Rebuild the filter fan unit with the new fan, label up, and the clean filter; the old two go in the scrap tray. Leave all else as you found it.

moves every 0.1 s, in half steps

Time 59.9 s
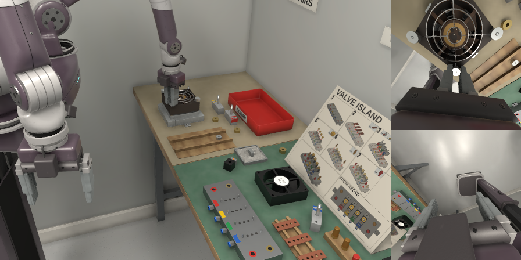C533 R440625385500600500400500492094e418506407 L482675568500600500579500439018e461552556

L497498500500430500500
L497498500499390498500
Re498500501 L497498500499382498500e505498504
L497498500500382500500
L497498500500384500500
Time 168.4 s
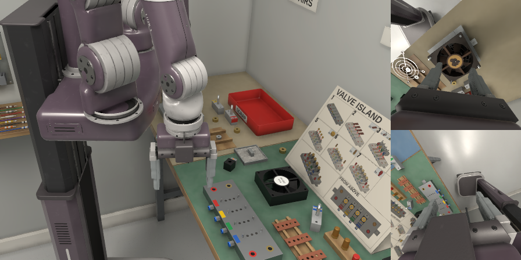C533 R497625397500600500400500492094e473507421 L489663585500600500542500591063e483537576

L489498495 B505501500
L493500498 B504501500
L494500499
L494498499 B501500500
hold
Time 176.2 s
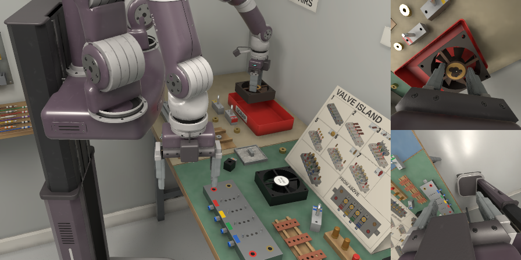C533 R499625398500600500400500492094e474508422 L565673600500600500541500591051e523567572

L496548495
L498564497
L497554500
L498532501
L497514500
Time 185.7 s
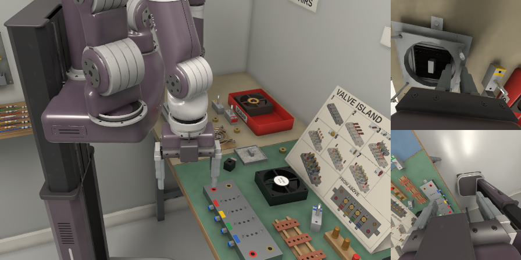C533 R499625398500600500400500492094e475507421 L503690589500600500594500534024e496564581

hold
hold
L499500498500500500476
hold
hold
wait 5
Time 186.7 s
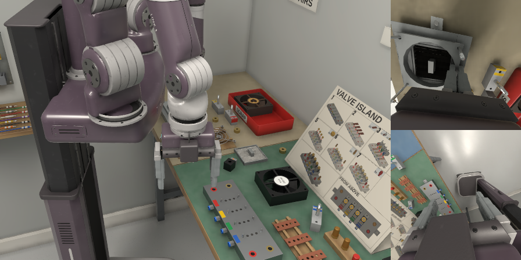C533 R499625398500600500400500492094e475507421 L503690589500600500594500534007e497564581

L500500500
hold
hold
Re502500499 L500484500e487490482
L500466500
L499454498
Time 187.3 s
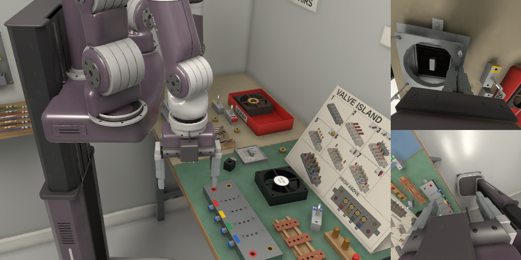C533 R499625398500600500400500492094e475507421 L503685590500600501594500534007e495561578

L498446497
L499444498
L499446498
L499446498
L502448493
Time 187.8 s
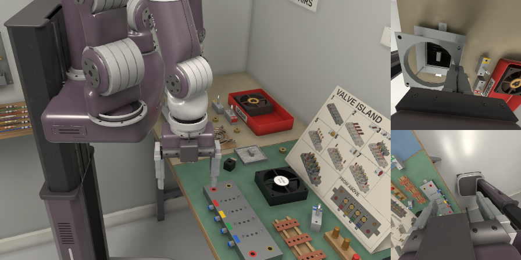C533 R499625398500600500400500492094e475507421 L503670589500600501594499534007e492547574

L526460464
L553476431
L565488413
L567496406
L568500407
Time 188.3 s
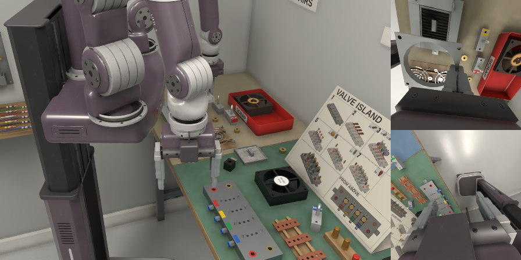C533 R499625397500600500400500492094e475507421 L518666569500600501594500534007e501541560

L567502409
L567510409
L562522412
L553550427
L539578444
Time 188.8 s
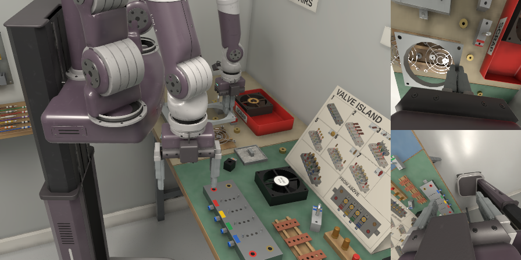C533 R499625397500600500400500492094e475507421 L534674548499600501594500534007e514548543

L520596470
L506596491
L497564500
L496530501
L496510501499500498500
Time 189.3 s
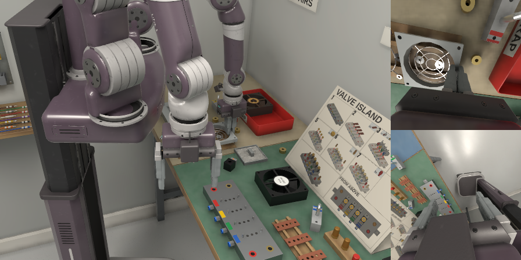C533 R499625397500600500400500492094e475507421 L536691545500600500594500534007e521566542

L497504500499500498517
hold
hold
L498498501
hold
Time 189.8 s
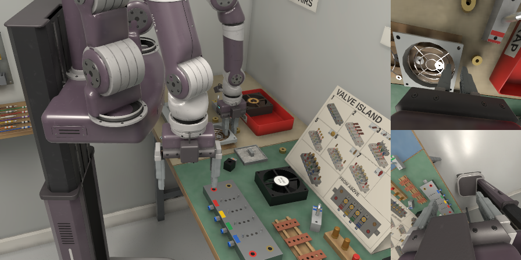C533 R499625397500600500400500492094e475507421 L536691545500600500594500534024e521566542

L498498501
hold
hold
L498480501
L497456502500500500504
L488428507
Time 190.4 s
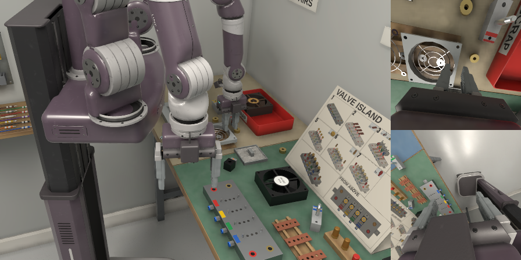C533 R499625397500600500400500492094e475507421 L536685546501600500594499534028e520562542

L476410518
L453420537
L430446557
L417474569
L413490574
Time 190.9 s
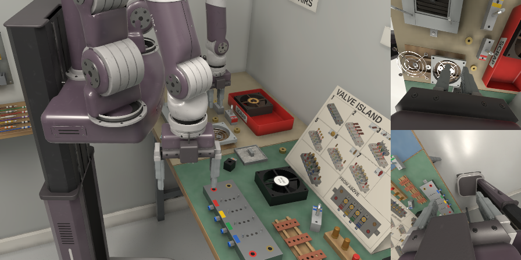C533 R499625397500600500400500492094e475507421 L520670559501600500594499534028e507545551

L411498575
L410502576
L408502575501500502500
L409502572
L419506565
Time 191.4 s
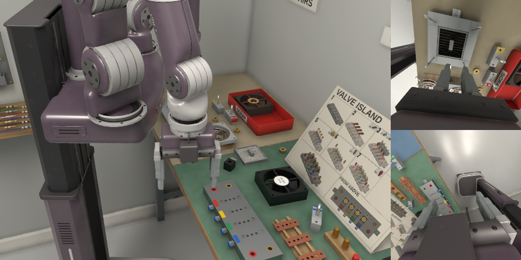C533 R499625397500600500400500492094e475507421 L496670578500600500594499534028e493543570

L435510557
L464506536
L488500514
Le472508451
Le476506453
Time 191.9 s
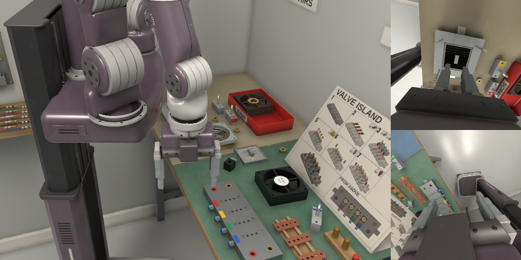C533 R499625398500600500400500492094e475507421 L489672584500600500594500534028e485545578

Le476506458
Le479508461
Le479508461
Le480506463
L500498500e480506463
Le480506463
hold
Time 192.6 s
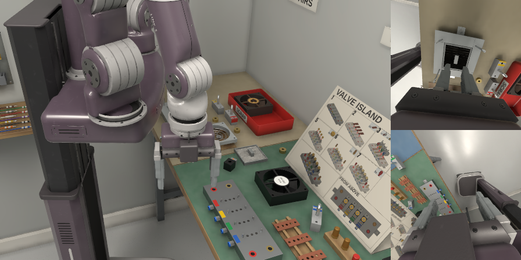C533 R499625397500600500400500492094e475507421 L489671584500600500594500534028e485545577

hold
L500520500
L500544500
L500566500
Re502500499 L500576500e498578497
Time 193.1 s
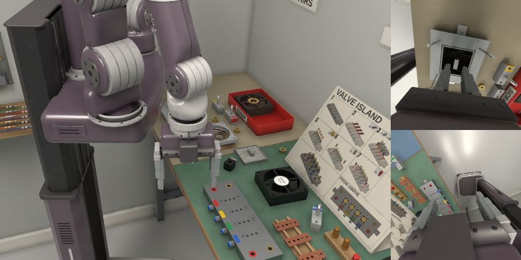C533 R499625397500600500400500492094e475507421 L489683585500600500594500534028e486554579

Re503500498 L500560500e496562491
Re503500498 L499532498e495534494
L499514498e499516498
Re500500500 L499508498e499510498
hold
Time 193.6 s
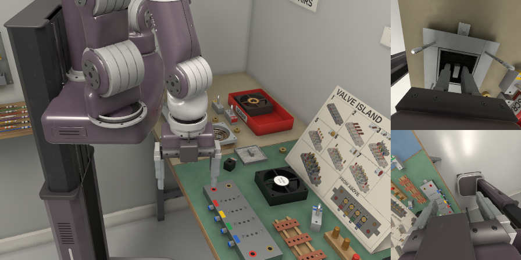C533 R499625397500600500400500492094e475507421 L489691585500600500594500534028e485564578

hold
hold
L500500500500498500482
hold
L499498498500500500500
L499498498500500500497
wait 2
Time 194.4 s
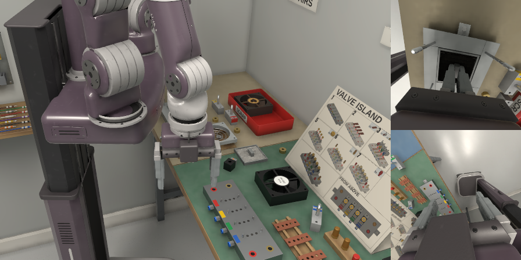C533 R499625398500600500400500492094e475507421 L489691585500600500594500535011e485564577

hold
hold
Re513490488 L500492500
L500482500
L500468500
L499456498
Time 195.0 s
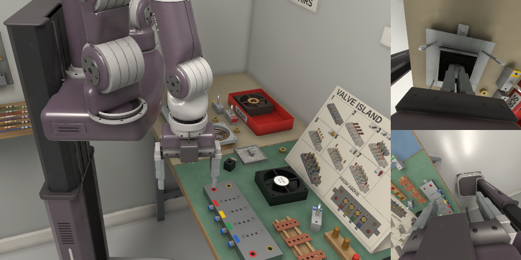C533 R499625398500600500400500492094e477506419 L490686585500600500594500535011e485560577

L499448498
L499446498
L499444498
L499444498
L499446498
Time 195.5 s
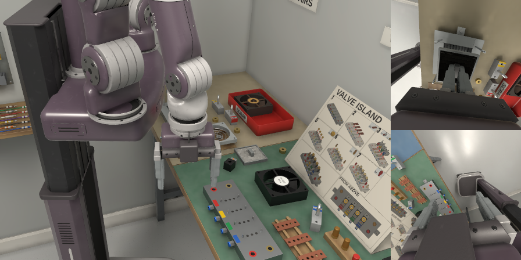C533 R499625398500600500400500492094e477506419 L489671585500600501594499535011e485546576

Re498500501 L506448498e510450507
Re497500502 L544460492e544462505
L585476484
L605490480
L611498478
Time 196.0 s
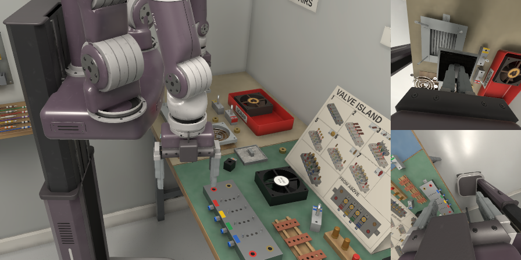C533 R499625398500600500400500492094e477506420 L508663582500600500594500535011e497537573

L612500477
L614498476
L612498477
L611498478
L611498478
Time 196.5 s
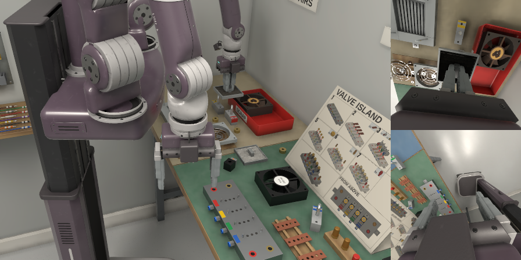C533 R499625397500600500400500492094e476506420 L539663576499600501594501535011e513542563

L613498479
L612498480
L611502478
L605522480
L591542482499502498500
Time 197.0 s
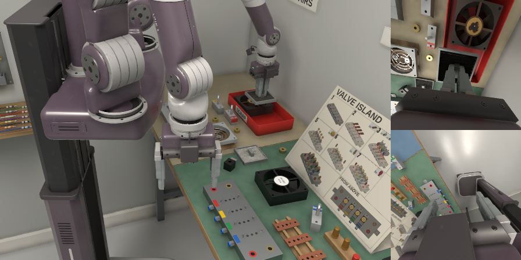C533 R499625397500600500400500492094e476506420 L568667571499600500594501535011e526554556

L563558488
L532560494
L512538496
hold
hold
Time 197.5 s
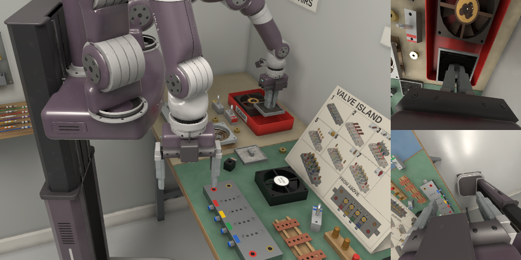C533 R499625398500600500400500492094e476506420 L575677570499600500594501534011e531568555

L497498500500500497500
hold
hold
L500498500
hold
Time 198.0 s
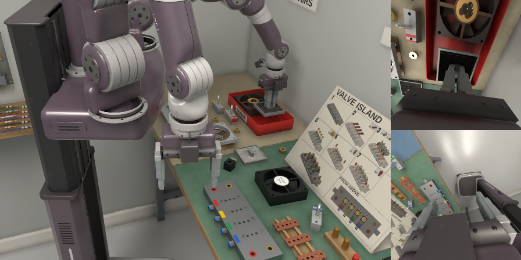C533 R499625397500600500400500492094e476506420 L575677570500600500594500534011e531568555

hold
hold
L497510500
L496526501
L498548501
L498564501
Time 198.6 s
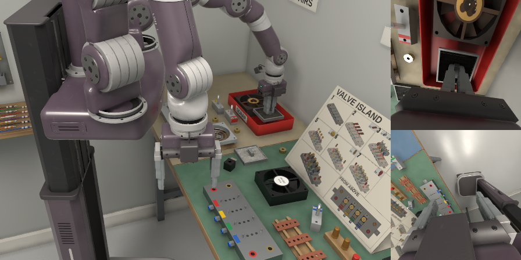C533 R499625397500600500400500492094e476506420 L575685570500600500594500534011e531574555

L497554500
L497534500e506530501
L499516498
L497506500
hold
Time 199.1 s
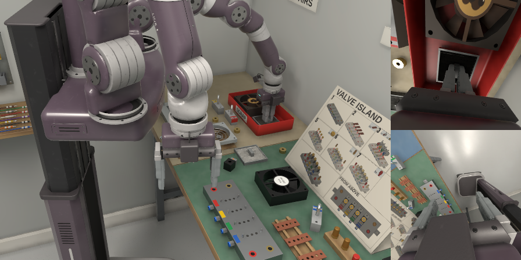C533 R499625397500600500400500492094e476506420 L575692570500600500594500534011e532582555

L498500501500500500517
L500498500
hold
hold
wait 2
L497488500
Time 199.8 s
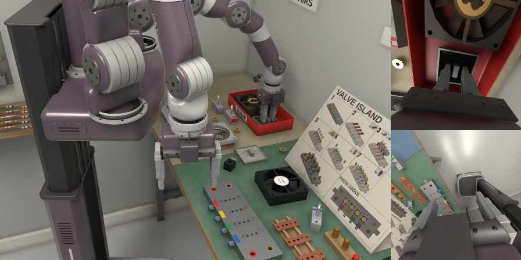C533 R499625397500600500400500492094e476506420 L575692570500600500594500534028e532583555

L497474500
L497454500
L496438495
L491422477
L480416453
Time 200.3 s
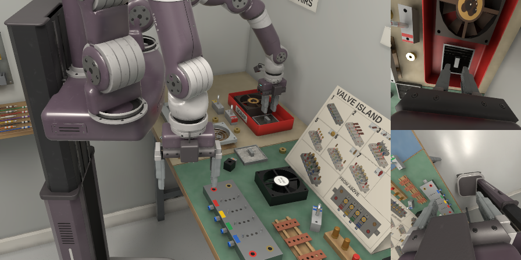C533 R499625398500600500400500492094e476506420 L574679568501600500594499534028e532568554

L468436426
L460464405
L456484396
L457494395498502501500
L455498394
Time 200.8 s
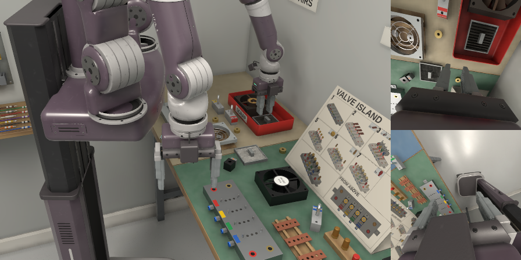C533 R499625397500600500400500492094e476506420 L565670544501600501594499534028e529552539

L455504394
L457518398
L459534406
L469554431
L480566460
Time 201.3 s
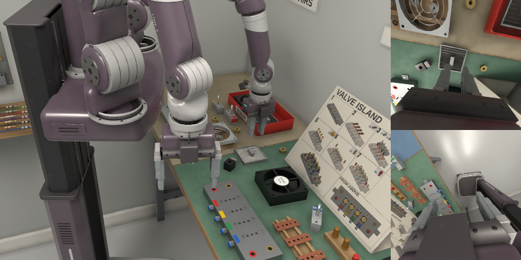C533 R499625397500600500400500492094e476506420 L554677518500600501594499534028e529555521

L491554482
L496534495
L496516501
hold
hold
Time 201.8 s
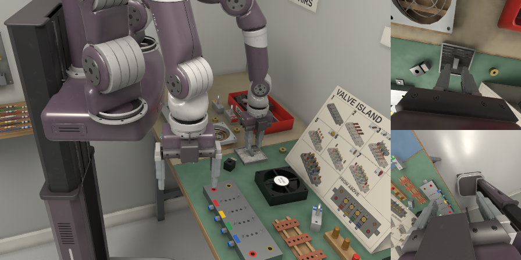C533 R499625397500600500400500492094e476506420 L553686516500600500594500534028e530563519

hold
hold
hold
hold
hold
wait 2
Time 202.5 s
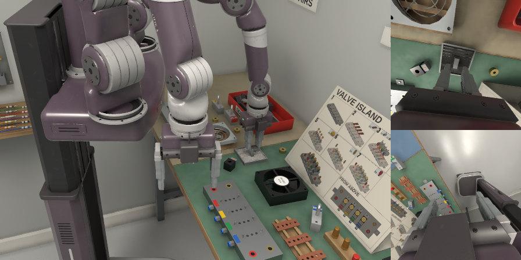C533 R499625397500600500400500492094e476506420 L553686516500600500594500534028e530563519

L500498503
hold
hold
hold
L495516506500502500500
L492532513500504500500
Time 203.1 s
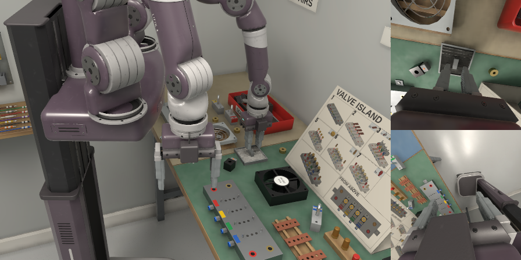C533 R499625397500600500400500492094e476506420 L553687517500600500594500533028e531564520

L495532511
L496524505
L497514502
L497508500
hold
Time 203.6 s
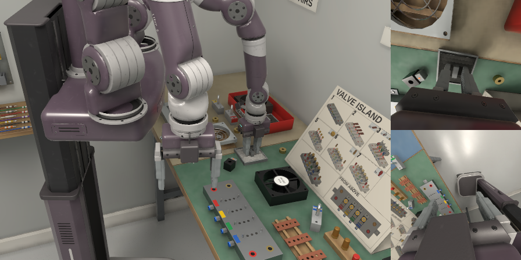C533 R499625397500600500400500492094e476506420 L553693518500600500595500532028e532570521

hold
L498498501500500500481
hold
hold
hold
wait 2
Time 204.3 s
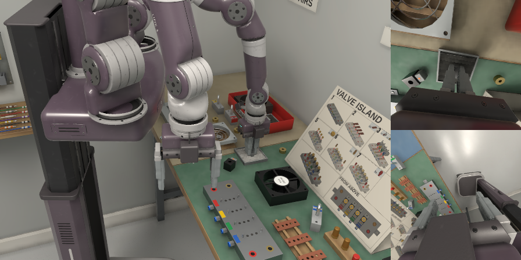C533 R499625397500600500400500492094e476506420 L553693518500600500595500532011e532570521

L498488501
L498474501
L498456501
L498440501
L498432501
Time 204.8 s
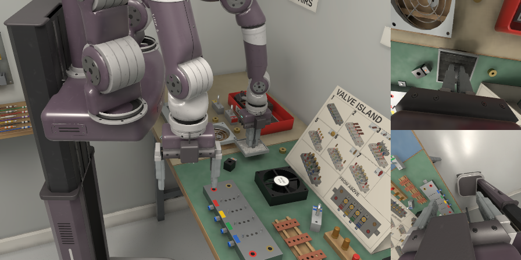C533 R499625397500600500400500492094e476506420 L553683518500600500595500532011e530561521

L495430504
L481424519
L464422539501500502500
L445442560
L430468577501500504500
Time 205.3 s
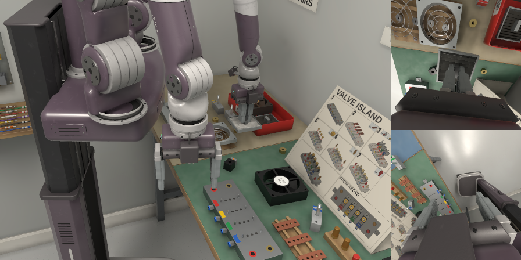C533 R499625397500600500400500492094e476506420 L543665528500600500595500532011e523543527

L423488584
L421498585502498503500
L418500585502498503500
L420500584
L421498585502500503500
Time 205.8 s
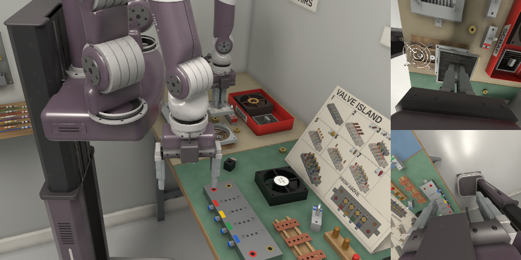C533 R499625397500600500400500492094e476507420 L522664550498600500594502533011e515538545

L421498585504498505500
L420498586
L420498586
L421498585502500503500
L421498585504498505500
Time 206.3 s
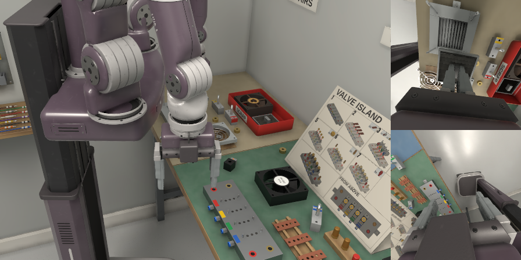C533 R499625397500600500400500492094e476507420 L500664573496600501594504534011e497538563

L423506581
L432518573505500504500
L459542545
L486566518
L500572503
